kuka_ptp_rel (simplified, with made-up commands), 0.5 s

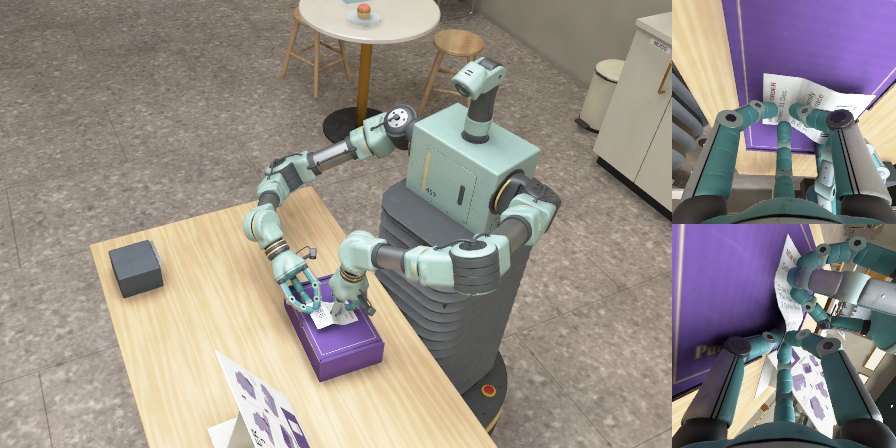R joints 54 37 -54 96 -96 72 131, 512 -36 903, 0 85 -52, 36 48 80, 3, tips 0 -9 147, 6 5 146, -9 6 145. L joints 107 18 -116 105 -92 64 83, 449 3 894, -3 -21 -98, 93 35 -10, 17, tips 0 15 146, 15 -8 146, -14 -8 147. Torso joints 317. Base. Camera 1201 770 2127, -51 -54 -67, -75 66 4

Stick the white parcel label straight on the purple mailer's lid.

R: PTP_REL {A1 -0.29, A2 3.90, A3 1.39, A4 -0.33, A5 3.10, A6 2.41, A7 -4.38}
R: GRIP(26.9)
R: SET_thumb({thumb_x 0.0, thumb_y -14.3, thumb_z -1.4})
R: SET_index({index_x 7.5, index_y 3.1, index_z 0.9})
R: SET_middle({middle_x -7.2, middle_y 3.7, middle_z 1.2})
L: GRIP(20.9)
L: SET_thumb({thumb_x 0.0, thumb_y 1.0, thumb_z 0.1})
